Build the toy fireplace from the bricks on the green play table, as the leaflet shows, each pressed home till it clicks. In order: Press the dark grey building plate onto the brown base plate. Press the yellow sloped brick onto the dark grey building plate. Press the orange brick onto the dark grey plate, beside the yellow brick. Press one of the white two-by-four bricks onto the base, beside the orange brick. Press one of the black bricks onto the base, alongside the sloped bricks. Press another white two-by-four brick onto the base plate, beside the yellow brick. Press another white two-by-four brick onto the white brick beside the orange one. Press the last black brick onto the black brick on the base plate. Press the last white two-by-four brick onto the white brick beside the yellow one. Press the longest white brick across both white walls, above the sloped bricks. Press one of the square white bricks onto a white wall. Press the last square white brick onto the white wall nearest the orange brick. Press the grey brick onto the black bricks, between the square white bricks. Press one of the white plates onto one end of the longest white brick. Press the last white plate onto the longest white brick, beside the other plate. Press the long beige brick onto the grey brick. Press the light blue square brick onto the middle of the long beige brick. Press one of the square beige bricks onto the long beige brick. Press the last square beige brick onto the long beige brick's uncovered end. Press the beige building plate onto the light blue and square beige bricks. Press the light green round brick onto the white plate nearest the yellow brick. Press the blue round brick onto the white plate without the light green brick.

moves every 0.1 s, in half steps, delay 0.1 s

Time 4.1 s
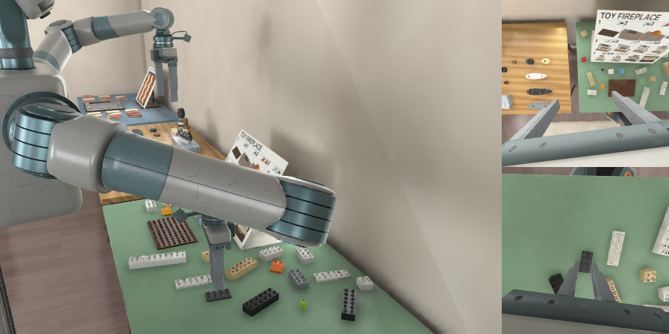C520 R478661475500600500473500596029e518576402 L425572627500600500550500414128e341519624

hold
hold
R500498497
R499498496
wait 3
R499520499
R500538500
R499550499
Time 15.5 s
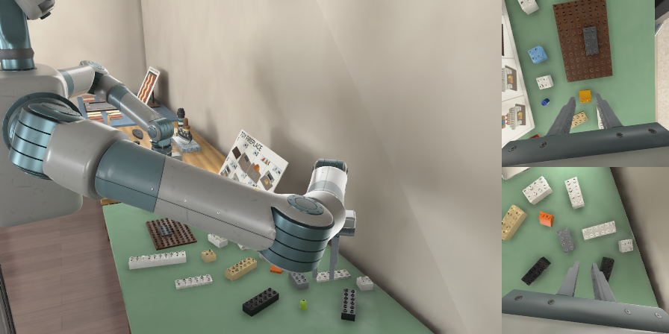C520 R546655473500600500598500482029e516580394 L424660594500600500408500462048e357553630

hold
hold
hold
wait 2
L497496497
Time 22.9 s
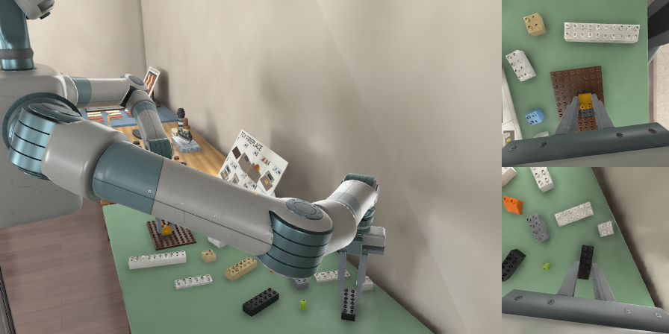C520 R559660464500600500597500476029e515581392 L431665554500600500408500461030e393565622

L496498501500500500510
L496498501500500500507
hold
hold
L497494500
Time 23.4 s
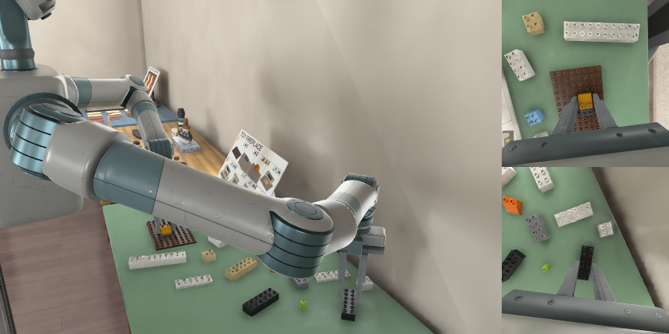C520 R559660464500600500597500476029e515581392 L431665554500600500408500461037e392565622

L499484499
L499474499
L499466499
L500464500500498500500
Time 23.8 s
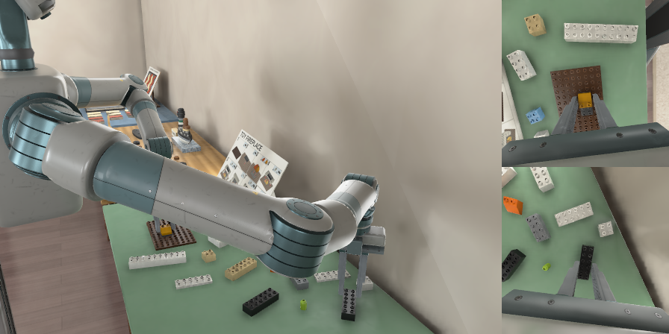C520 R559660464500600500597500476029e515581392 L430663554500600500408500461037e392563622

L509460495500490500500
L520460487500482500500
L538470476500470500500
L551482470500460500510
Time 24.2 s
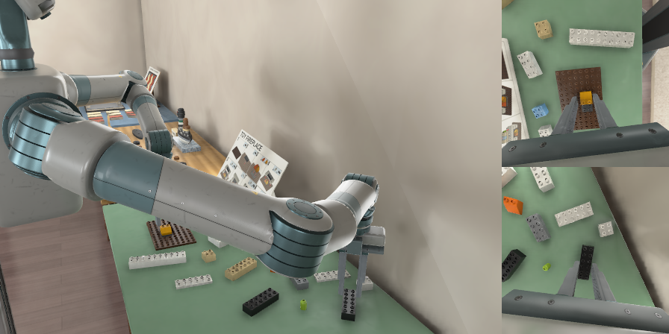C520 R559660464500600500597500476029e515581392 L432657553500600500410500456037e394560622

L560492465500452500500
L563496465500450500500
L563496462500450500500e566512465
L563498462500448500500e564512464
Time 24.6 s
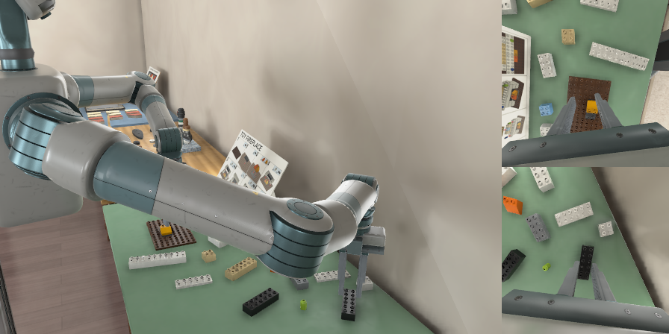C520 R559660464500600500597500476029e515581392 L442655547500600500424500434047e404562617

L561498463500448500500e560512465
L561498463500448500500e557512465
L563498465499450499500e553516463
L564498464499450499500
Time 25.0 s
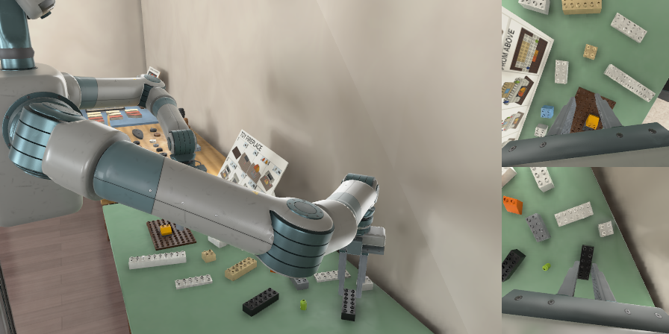C520 R559661464500600500597500476029e515581392 L452655542499600500446500416047e413564611

L564498464499450499500
L563498462501448499500
L563498462501448499500
L561498463501448499500
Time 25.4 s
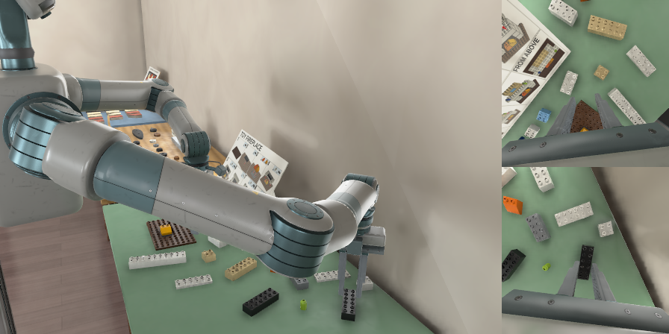C520 R559660464500600500597500476029e515581392 L463655536500600500472500404047e422566605

L564496464499448499500
L563498465499448499500
L563498465499450499500
L561498463500450500500e545508454
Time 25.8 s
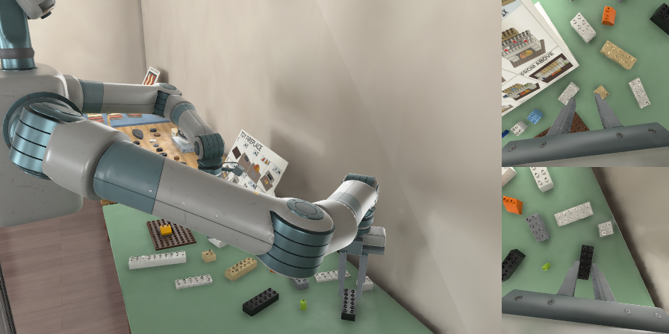C520 R559660464500600500597500476029e515581392 L473655530500600500500500400047e429569598

L563498462501450499500
L564496464501448499500
L563496465500448497500
L563496465499448499500
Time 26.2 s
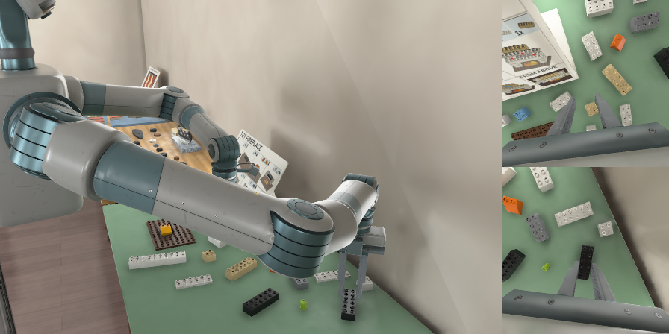C520 R559660464500600500597500476029e515581392 L483655524499600501528501404047e436570590

L561498463499450499500
L561498463499450499500
L561498463501450499500
L563498465501448499500
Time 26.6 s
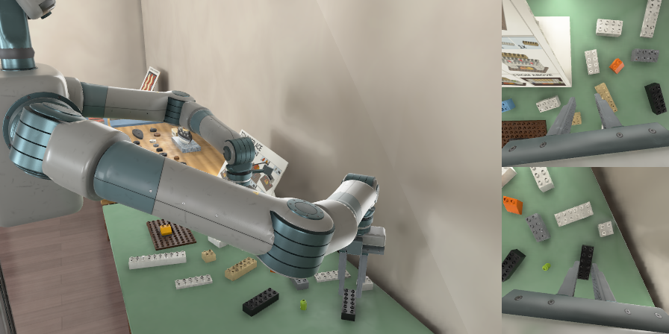C520 R559660464500600500597500476029e515581392 L493655518499600500554500416047e442572582

L563496465500448497500
L563498465500448497500e536506438
L563496465500448497500e534504437
L561496463499450499500e536504432
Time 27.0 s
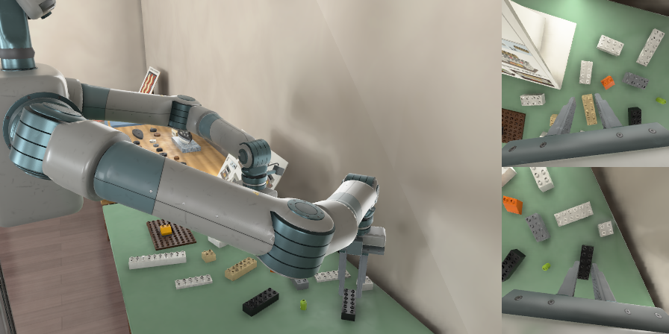C520 R559660464500600500597500476029e515581392 L504655513499600500575501434047e447573572

L561498463499450499500
L560502465500450500500
L550512471501458499500
L537522478501468499500
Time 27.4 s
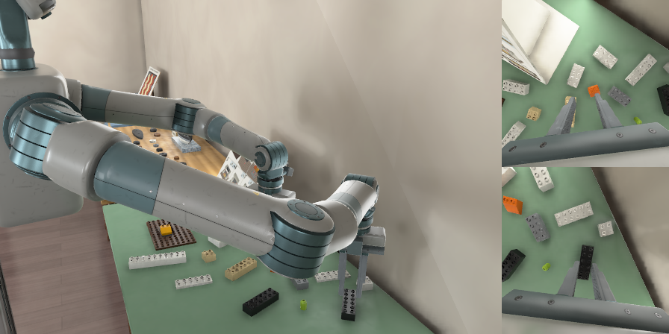C520 R559660464500600500597500476029e515581392 L514655507499600500590501457047e452575561

L522528486500480497500
L510526493
hold
L499508501
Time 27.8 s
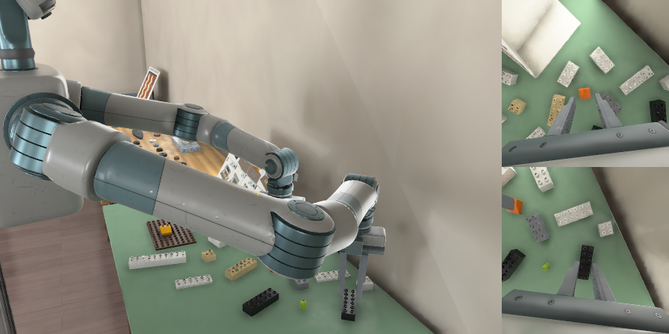C520 R559660464500600500597500476029e515581392 L518659504499600500595501468047e453577557

hold
hold
hold
hold
hold
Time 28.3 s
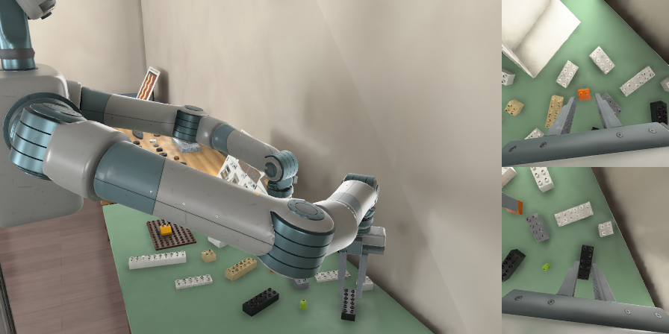C520 R559660464500600500597500476029e515581392 L518660504500600500595500468047e453578557

hold
L496496501
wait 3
L496518504500502500500
L495538507500504500500
L494548505
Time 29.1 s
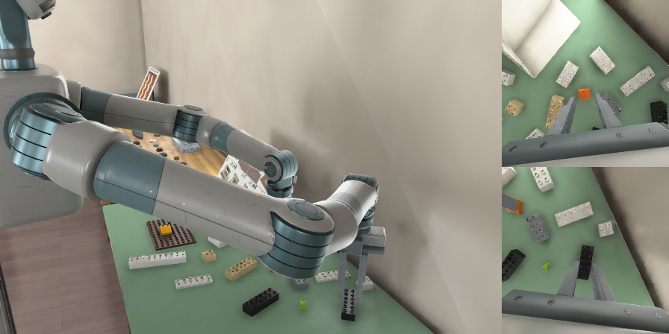C520 R559660464500600500597500476029e515581392 L518661505500600500595500468047e452579557

L497542503
L496528501
hold
L499504501
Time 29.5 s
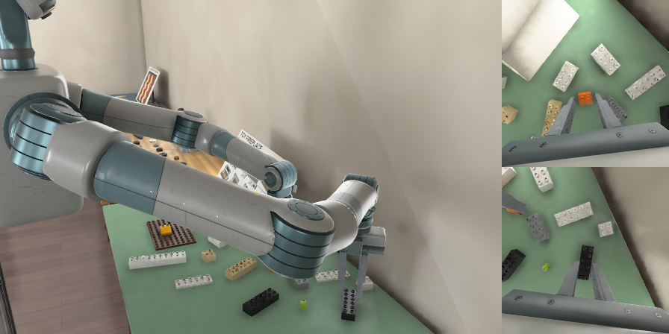C520 R559660464500600500597500476029e515581392 L517668505499600500594501466047e452582556

L499500501500500500460
L499498501500500500460
L497498500500500500467
hold
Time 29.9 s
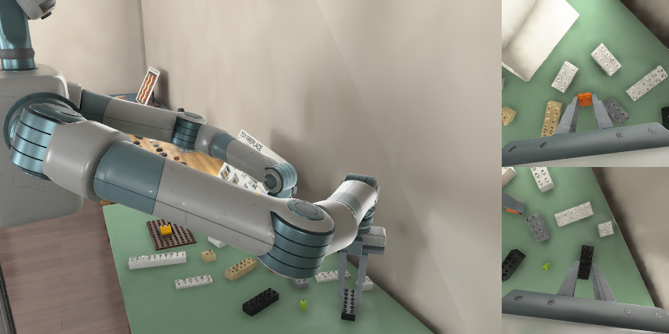C520 R559660464500600500597500476029e515581392 L518669505499600500594501467030e452583556

L497496500
L497488500e503490497
L497476500
L499460501
L497448503500502500500
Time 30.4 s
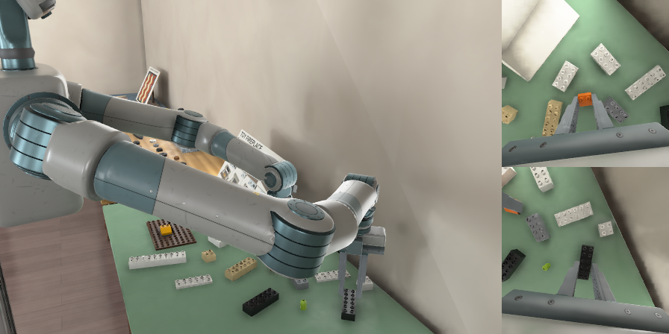C520 R559660464500600500597500476029e515581392 L518666505500600500594500466030e452580557

L485444508500510500500
L471448516500518500500
L456460526500530500500
L443476535500540500500
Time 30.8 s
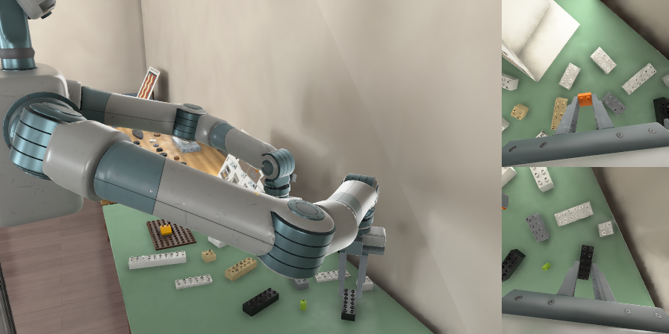C520 R559661464500600500597500476029e515581392 L515658507500600501591500459030e451576562

L436486539499548501500e473488565
L431490540499550501500e468484569
L430492542499550501500
L430492542501550501500
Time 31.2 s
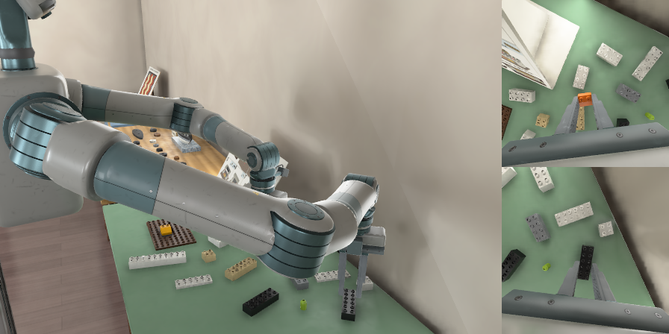C520 R559660464500600500597500476029e515581392 L505656513501600500577500436030e446574574

L428494543501552501500
L428492543501552501500
L430492542499552501500
L430492542499550501500
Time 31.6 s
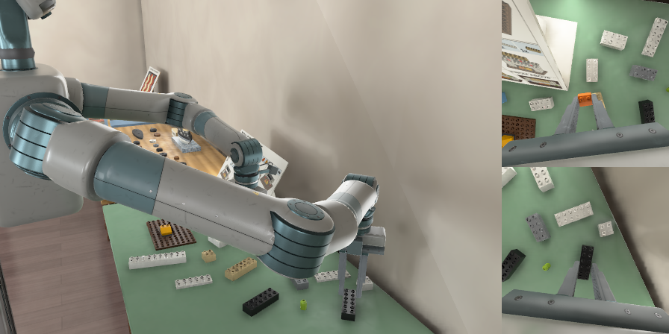C520 R559660464500600500597500476029e515581392 L494655520501600500556500417030e440572584

L430494542499550501500
L430494542501550501500
L430494542501552501500e459482550
L430494542501552501500
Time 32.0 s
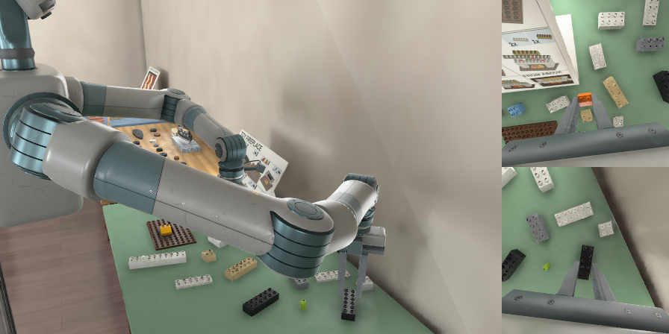C520 R559660464500600500597500476029e515581392 L483655527500600500531500405030e433570593

L430492542500552500500
L430492542499550501500
L430492542499550501500
L430494542501550501500
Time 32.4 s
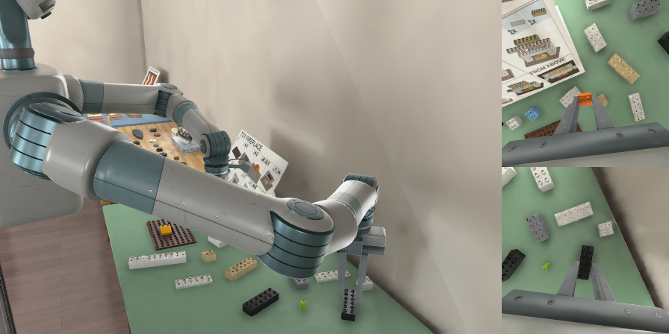C520 R559660464500600500597500476029e515581392 L473654533500600500503500400030e425567602

L430494542501550501500
L428494543501552501500
L428494543500552500500e444480542
L430492542500552500500e441476545
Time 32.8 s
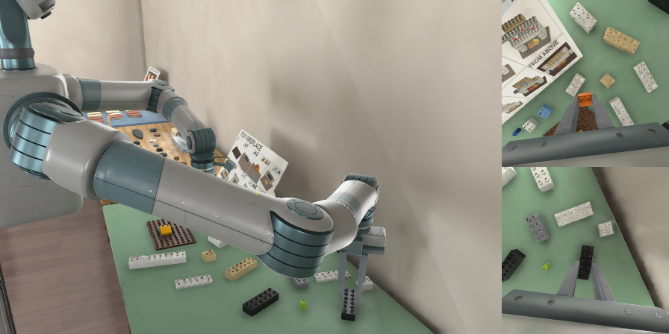C520 R559660464500600500597500476029e515581392 L462653540500600500475500403030e417565609

L430492542500550500500
L430494542499550501500
L430494542500550503500
L430494542501550501500
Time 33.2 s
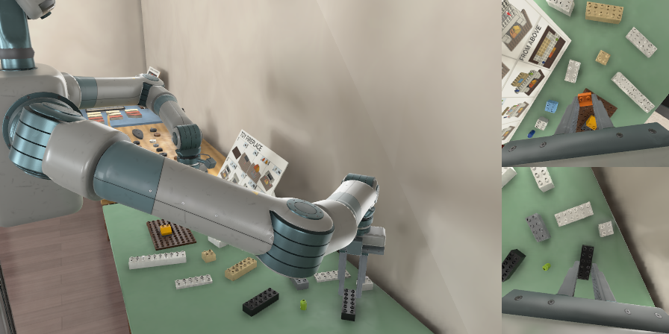C520 R559660464500600500597500476029e515581392 L451652547500600500449500414030e407562616

L430494542500552500500
L430494542500552500500
L431492540500552500500
L431492540500550500500
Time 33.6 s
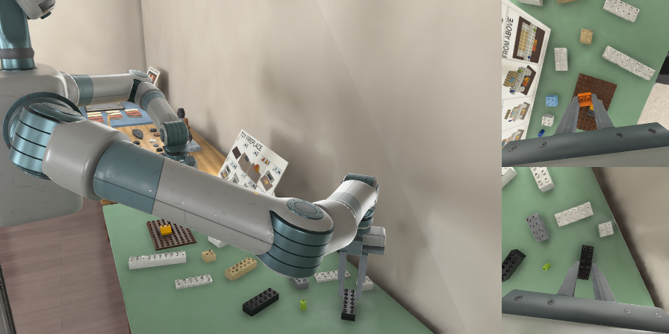C520 R559660464500600500597500476029e515581392 L441651554500600500427500432030e395559621

L430494542501550501500e428478527
L431498540501548501500e426480526
L442510534500542500500e438488518
L456520523500532500500e453504513
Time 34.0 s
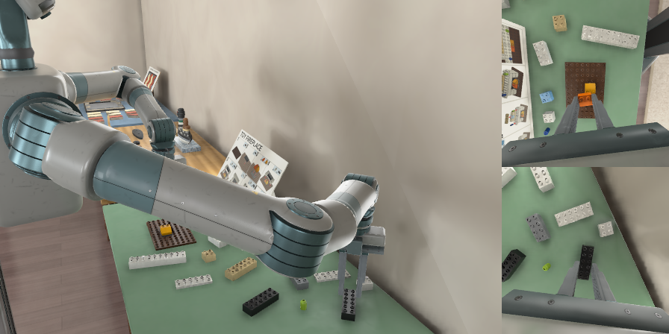C520 R559660464500600500597500476029e515581392 L430651560500600500411500454030e384556626

L472526514e477510504
L485528508e492518500
L494522503e501512499
L497518500e501514499
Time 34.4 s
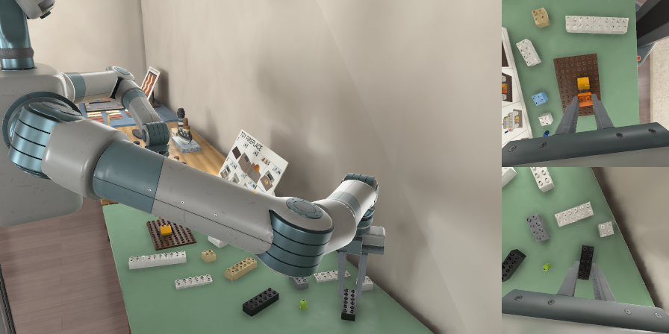C520 R559660464500600500597500476029e515581392 L427655562500600500408500461030e380558626

L499512499e506508497
L497508500e503508497
hold
L497502500
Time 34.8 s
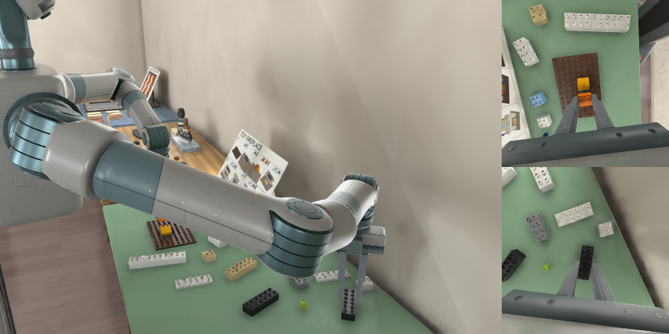C520 R559660464500600500597500476029e515581392 L427657562500600500408500461030e381559626

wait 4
L500500497
hold
hold
hold
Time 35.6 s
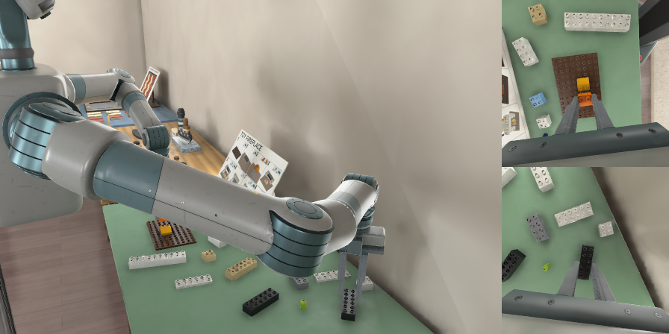C520 R559660464500600500597500476029e515581392 L427658562500600500408500461030e381560626

hold
L499506499500504500500
L500516497500508500500
L500528497
L500536497
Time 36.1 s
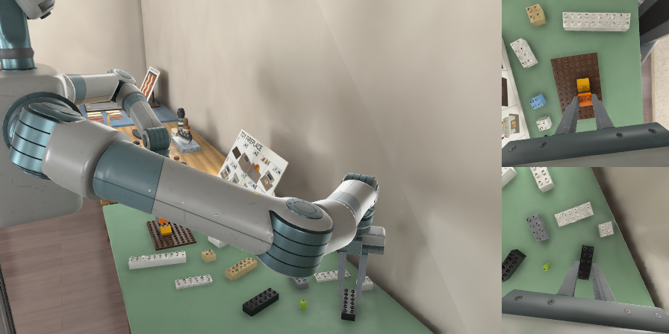C520 R559660464500600500597500476029e515581392 L428660562500600500407500464030e382561626

L500534497
L500526497
L499514499
L499506501
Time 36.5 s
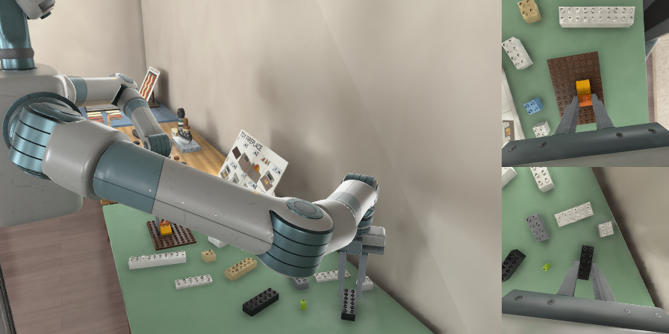C520 R559660464500600500597500476029e515581392 L428664561500600500407500464030e383564625

L496500498
L496500496
L499500493
L503500494
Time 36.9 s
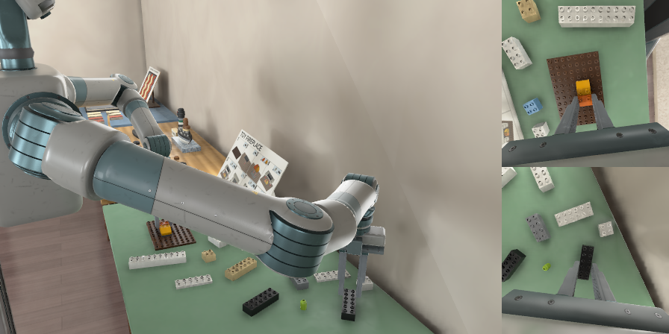C520 R559660464500600500597500476029e515581392 L428665561500600500407500464030e383564625

L503500500
L500502506
L497506506
L497512503
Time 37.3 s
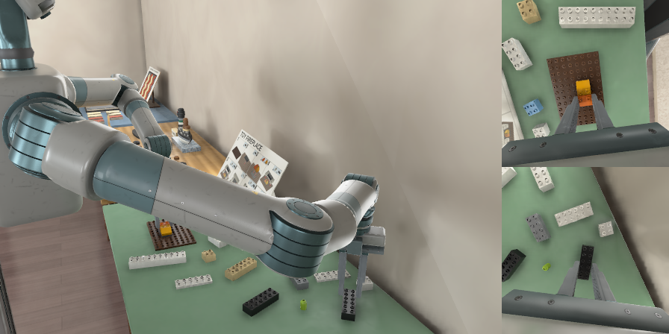C520 R559660464500600500597500476029e515581392 L428665561500600500407500464030e383564625

L497516500
L497518500
L497514500
hold
hold
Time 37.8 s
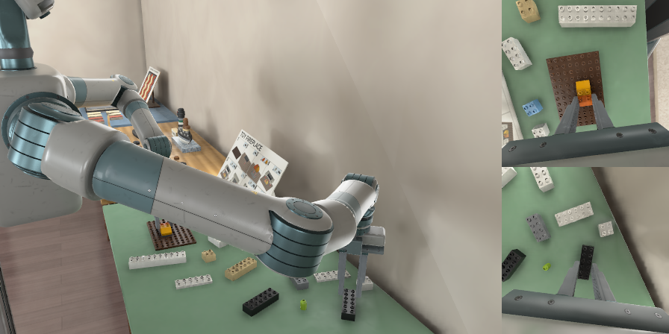C520 R558660464500600500597500476029e515581392 L428665561500600500407500464030e383565625

L496506501
L496500501500500500510
L496498501500500500507
L497494500
L499480499
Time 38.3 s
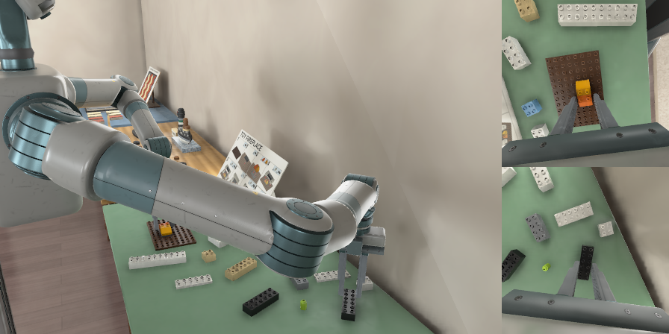C520 R559661464500600500597500476029e515581392 L428666561500600500407500464037e382565625

L499470499
L499464499
L499462499
L509462495500508500500e516468499
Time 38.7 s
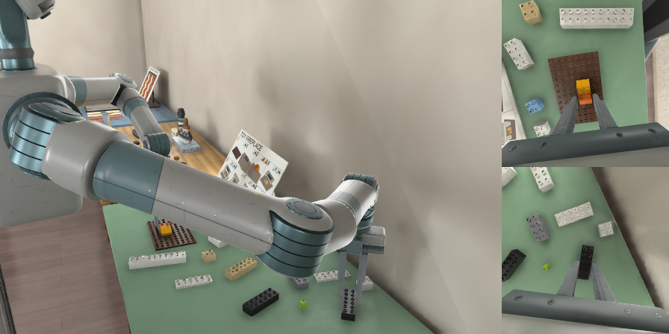C520 R559660464500600500597500476029e515581392 L428662561500600500407500464037e382562626

L522460491500518500500e532466493
L538470485500532500500
L549480480500542500540
L556490476500548500540
